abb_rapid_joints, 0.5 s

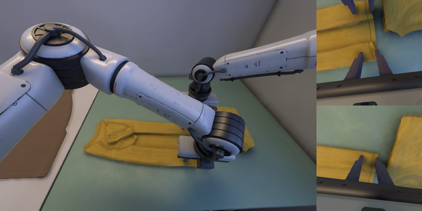R joints 113 20 -128 94 -65 63 62, 466 -112 824, -4 0 -100, -5 -100 0, 37. L joints 102 -9 -105 102 -94 75 110, 330 -106 821, 21 -1 -98, -5 -100 0, 37. Torso joints 289. Base. Head 3 45. Camera 151 4 1260, 71 4 -71, 5 -100 0
T_ROB_R: MoveAbsJ [113.2,20.5,-127.7,93.9,-65.3,62.7,62.1], vmax, fine, tool0;
T_ROB_R: g_MoveTo 37.4;
T_ROB_L: MoveAbsJ [101.6,-9.1,-105.4,102.4,-93.9,74.5,109.5], vmax, fine, tool0;
T_ROB_L: g_MoveTo 37.1;
Set_torso [288.7];
Set_base [0.0,0.0,0.0];
Set_head [3.0,45.1];

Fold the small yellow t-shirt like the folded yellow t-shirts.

T_ROB_R: MoveAbsJ [112.8,20.4,-127.9,93.8,-65.6,62.3,62.1], vmax, fine, tool0;
T_ROB_R: g_MoveTo 33.4;
T_ROB_L: MoveAbsJ [101.4,-9.2,-105.7,102.2,-94.2,74.3,109.5], vmax, fine, tool0;
T_ROB_L: g_MoveTo 33.1;
Set_base [-0.2,0.0,0.0];
Set_head [3.0,45.2];
